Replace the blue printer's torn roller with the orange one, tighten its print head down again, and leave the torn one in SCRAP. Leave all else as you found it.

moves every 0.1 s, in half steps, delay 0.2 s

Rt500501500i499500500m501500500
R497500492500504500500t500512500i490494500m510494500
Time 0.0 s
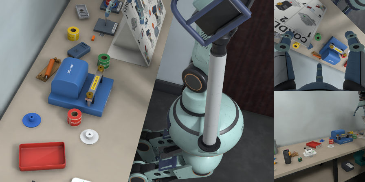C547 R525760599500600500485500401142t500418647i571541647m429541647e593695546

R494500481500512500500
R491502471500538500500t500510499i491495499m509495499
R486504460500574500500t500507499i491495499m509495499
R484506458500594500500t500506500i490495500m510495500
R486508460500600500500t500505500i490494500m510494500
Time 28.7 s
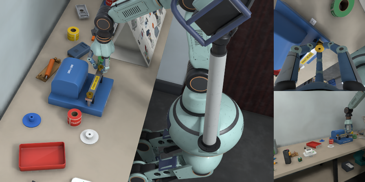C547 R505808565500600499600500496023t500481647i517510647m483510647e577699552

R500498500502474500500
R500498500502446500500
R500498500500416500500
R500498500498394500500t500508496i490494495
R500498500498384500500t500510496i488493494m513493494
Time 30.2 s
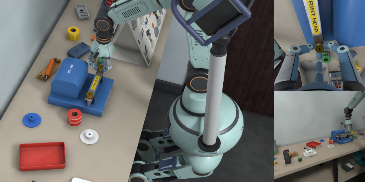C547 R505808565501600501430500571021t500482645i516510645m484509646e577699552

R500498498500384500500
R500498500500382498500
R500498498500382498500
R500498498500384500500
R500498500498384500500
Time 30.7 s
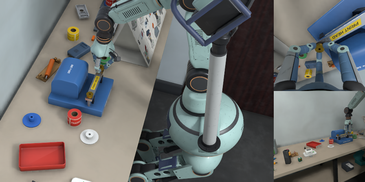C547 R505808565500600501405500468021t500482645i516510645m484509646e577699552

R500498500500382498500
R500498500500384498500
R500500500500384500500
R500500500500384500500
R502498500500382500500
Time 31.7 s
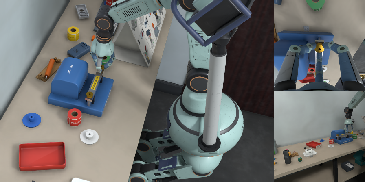C547 R505807565500600500584500445021t500482646i516509645m484509646e577699552

Rt500510495i490493494m513493493
Rt500508497i492494496m510495495
R500496500
R500488500
R504478498500504500500t500508496
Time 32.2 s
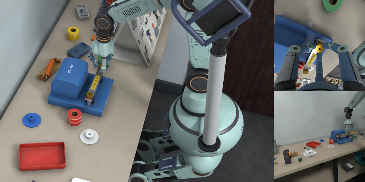C547 R505807565500600500595500470021t500482646i517509645m484509645e577699552

R517474490500522500500
R534476482500544500500i489494495m509496496
R547486475502568500500
R553494471502588500500i487493493m510496495
R556498470500596500500t500508496i485492492m512496494
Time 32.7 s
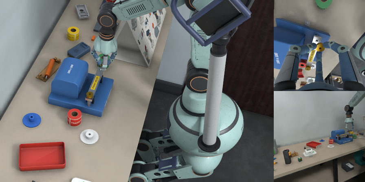C547 R508802563500600500589500454021t500483645i519509646m485507645e583697551

R555500472500596500500t500509496i483491491m514495493
R555504472500596500500m515495493
R553512471498598500500i483491491
R547526475498598500500t500509496
R536540480500596498500
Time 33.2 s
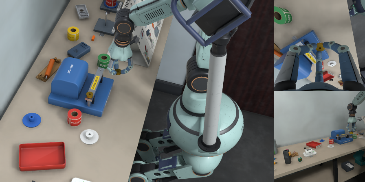C547 R523802555499600501522501402020t500483645i518510646m485507645e598695550

R521550488500596498500
R511560495500598500500m515497493
R504562498500596500500
R502560500500592500500
R500558500500580502500
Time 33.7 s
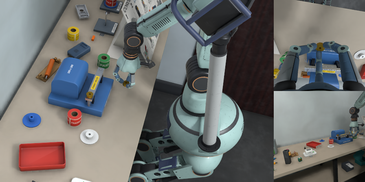C547 R532813550500600501436501424020t500483645i518510646m485507645e598695551

R500554500500562502500
R502542500500536500500
R500528500500512500500
R500520500t500507497i485493492m512498495
R500514500t500504498i487494494m509500497
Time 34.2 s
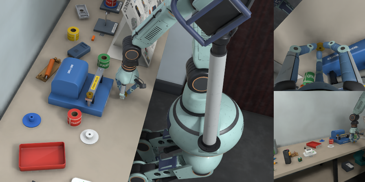C547 R532828550500600501402501478020t500484645i518510646m486508645e584697551

hold
Rt501506498i484493492m511499496
Rt501508497i482492491m513498495
Rt501509496i480491490m515497493
Rt500506497i486494493m511497495
Rt500501499i496498498m503499499
Rt500498500i501500500m499501500
Rt500496500i503502500m497502500
Rt500495500i504502500m496503500
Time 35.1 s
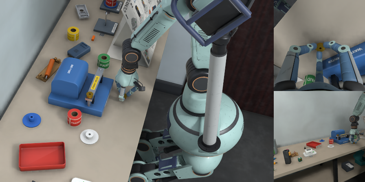C547 R532831550500600501402500479022t500483645i519510646m485508645e581697551

Ri503502500
Rt500497501i501501500m496502501
Rt500497501m497502501
Rt500497501m497502501
Rt500497501i500501501
R500498500m498501501
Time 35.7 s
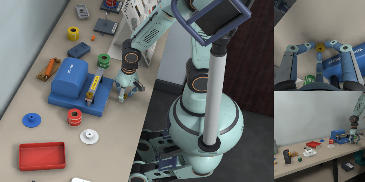C547 R532832550500600501402500479034t500476646i523512646m479512646e581697551

R500488500
R500474500500504500500
R500454500500522500500
R500438500500544500500
R500434500500570500500
R498436498500588500500
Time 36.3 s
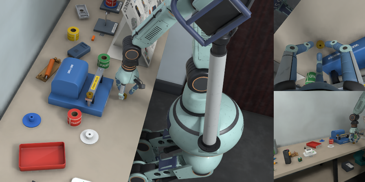C547 R532826550500600501401500486037t500474646i523513647m477513647e587696551

R492436495500594500500
R485440490500594500500
R474446483500596500500
R464452478500596500500
R457466471500596500500
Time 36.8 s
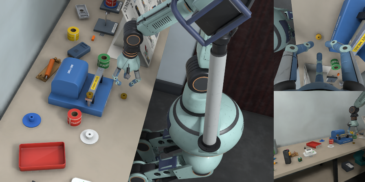C547 R531808549500600500420500561037t500474646i523513647m477513647e601694551

R451478467500596500500
R447490464500596500500
R446496462500598502500
R445500464500596502500
R445500464500596500500
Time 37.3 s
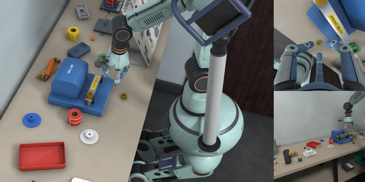C547 R518799541500600501500499600037t500474646i523513647m477513647e593695551

R444502462500598500500
R444502462500594502500
R451500467500574502500
R459502471500554502500
R470506481500530500500
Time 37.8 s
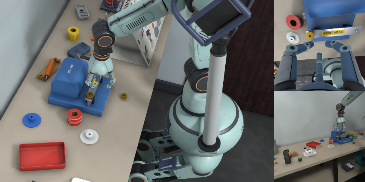C547 R503799530501600500579499562037t500474646i523513647m477513647e578698549

R483506492500510500500
hold
R500502500
hold
hold
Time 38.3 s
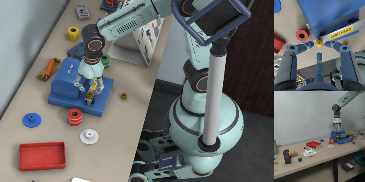C547 R496800526501600500592499539037t500474646i523513647m477513647e571700547

hold
hold
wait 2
R500508498
R502520498
R502530500
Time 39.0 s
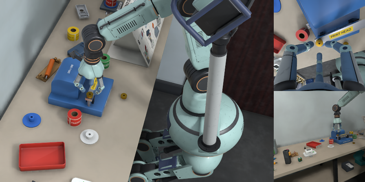C547 R496800526500600500592500540037t500474646i523513647m477513647e572700547

R502536500
R500528500
R500520500
hold
hold
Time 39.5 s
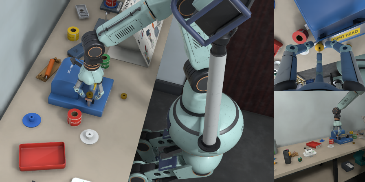C547 R496808526500600500592500540037t500474646i523513647m477513647e569702546

R500500500
hold
Rt500505500i494497500m505497500
Rt500511500i489494500m511494500
Rt500512500i489494500m511494500
Rt500503499i495497498m505497498
Rt500510494i485491490m513492491
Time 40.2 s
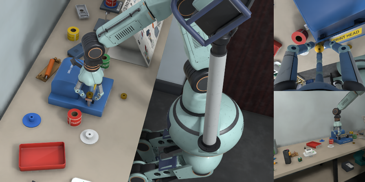C547 R496809526500600500592500540027t500479647i519511647m481511647e568702546

Rt500518489i476486482m523486483
R500500500500496500500t500515492i479488487m519489488
R500498498500476500500
R500498498500450500500i481490489
R500498498500418500500t500515492i479489487m520489487
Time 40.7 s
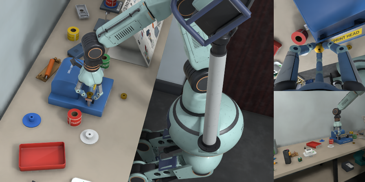C547 R496809526500600500591499541020t500482646i516508646m484509646e568702546

R502498498500394500500t500518491i477487485m523488485
R502498498498384500500t500520489i475485482m525486482
R500498498498382500500i473485481m526485482
R500496498500384500500
R502496498500384500500t500520489
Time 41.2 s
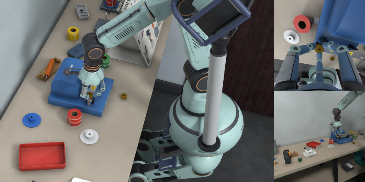C547 R496809526500600500534500594020t500482646i516508646m485509646e568702546

R502498498500382500500
R500496500500382498500
R500496500500384498500
R500498500498384500500
R500496500498382500500
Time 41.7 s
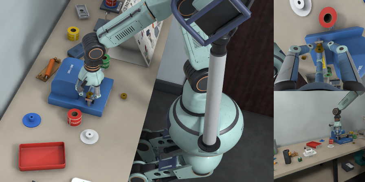C547 R496809526500600501430499572020t500482645i516508646m485509646e568702546

R500496500500382500500
R500498498500384500500
R500496498500384498500
R500496500500384498500i473487482m526484482
R500496500500382500500
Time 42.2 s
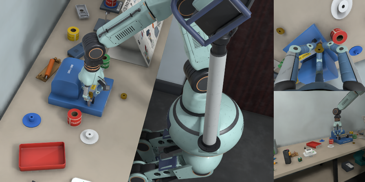C547 R496809526500600500405500469020t500482645i515508646m484509646e568702546

R500496500500382500500
R500496500500384500500
R498496498500382500500
R498496498500382500500
R498496498500382498500
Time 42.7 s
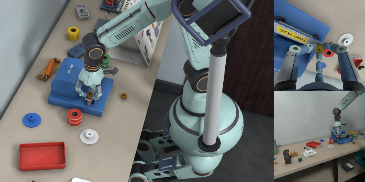C547 R497809526500600501485500401020t500482645i515509646m484508646e568702546

R498496498500380498500
R500496498498384500500
R500496498498382500500
R500496498500382500500
R500496496500390500500
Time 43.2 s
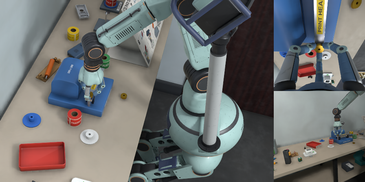C547 R497809526500600500583500444020t500482646i515509646m484508646e568702546

R500496496500432500500
R500496498500476500500
hold
hold
Rt500516492i479489487m521488487
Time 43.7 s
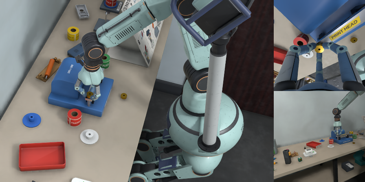C547 R496809526500600501599500516020t500482645i515509646m484509646e568702546

Rt500505498i492496497m508496497
Rt500499500i501500500m499500500
Rt500497500i502501500m497501500
Rt500496499i503502499m496502499
R500500498
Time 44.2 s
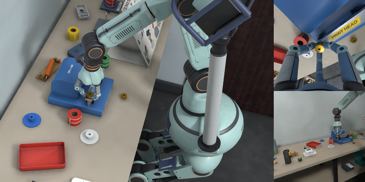C547 R496808526500600501599500516024t500480646i518510647m483510647e568702546

Rt500499500m498501500
hold
R502500500500504500500
R502500500500526500500i501501500
R500500500500552500500t500499500m499501500
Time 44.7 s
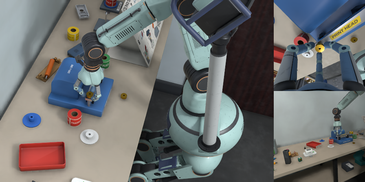C547 R496808526500600501599500515030t500477646i520511646m480511646e568702546

R500500500500582500500t500498501
R500500500500606500500
R500500500500614500500
R500500500500618500500t500499500
R500500500502616500500
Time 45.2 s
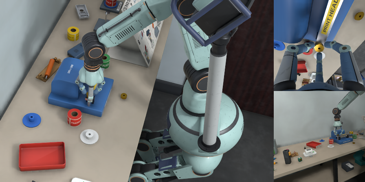C547 R497808526500600500585500448033t500476646i521512646m479512646e568702546

R500500500502616500500
R500500500500618500500
R500500500500618502500
R500500500500620500500
R500500500500616500500
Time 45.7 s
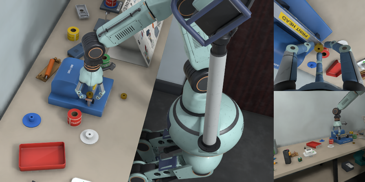C547 R497808526500600500491500400033t500475646i521512646m479512646e568702546

R498500500500618500500
R500500500500618500500
R500500500500616500500
R500500500502616500500
R500500500502616500500
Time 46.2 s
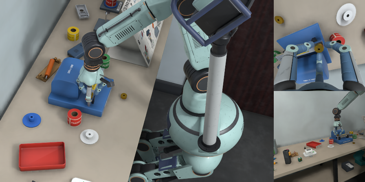C547 R497808526500600500406500465033t500475646i521512646m479512646e568702546

R500500500500616502500
R500500500500618502500
R500500502500618500500
R500500500500616500500
R500500500500616500500
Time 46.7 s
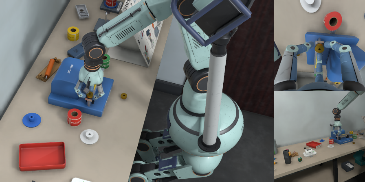C547 R496808526500600501427500569033t500475646i521512646m479512646e568702546

R500500500500616500500
R500500500502618500500
R500500500502616502500
R502500500500618502500
R502500500500616500500
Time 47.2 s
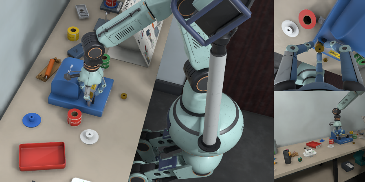C547 R496808526500600501529499596033t500475646i521512646m479512646e568702546

R500500500500608500500
R498500500500568500500
hold
hold
hold
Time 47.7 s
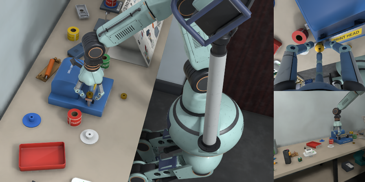C547 R496808526500600500591500540033t500475646i521512646m479512646e568702546

Rt500511500i491495500m509495500
hold
Rt500506500i496498500m504497500
Rt500502497i495497496m504498497
Rt500508495i488493493m510494494
Rt500513493i483490490m516491491
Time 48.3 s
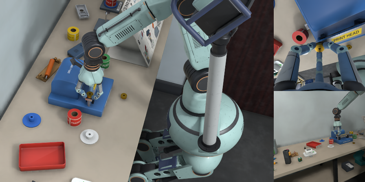C547 R496808526500600500591500541023t500481648i517510647m483510647e568702546

R500500500500488500500t500512494m515492492
R500500500500464500500
R500498500500434500500i485490491
R500498500500406500500
R500498500500390500500m515493492
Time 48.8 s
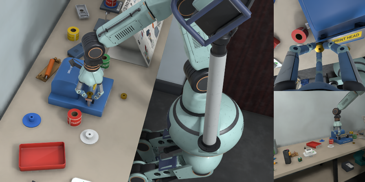C547 R496809526500600500585500552021t500482646i516510646m484508646e568702546

R500498500500382500500
R500498500500384500500
R500498500498384500500
R500498500498382500500
R500498500500382500500
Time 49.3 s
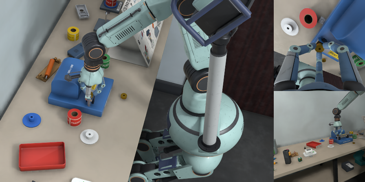C547 R497808526500600501501499600021t500482645i516510646m484508646e568702546

R498498500500382500500
R498498500500384498500
R500498500500384498500
R500498498500384500500
R500498498498384500500i485489491m516494492
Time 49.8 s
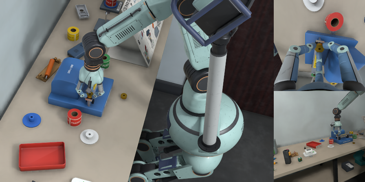C547 R497808526500600501410500544021t500482646i516509646m484508646e568702546

R500498500498384500500
R500498498500384500500
R500498498500382500500
R500498498500382498500
R502498498500382498500
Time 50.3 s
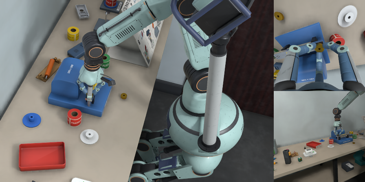C547 R496808526499600500420500439021t500482646i516509646m484509646e569702546

R502498498500382500500
R502498500500384500500
R502498500500382500500
R502498500500382500500
R502498500500382500500
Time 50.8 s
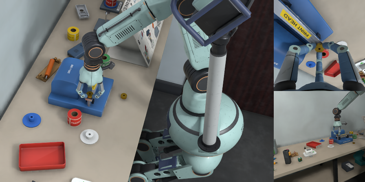C547 R496808526500600500519500402021t500481646i516509646m484509646e568702546

R502498500500382498500
R502498500500382498500
R502498500500384500500
R500498500500408500500
R500498502500454500500
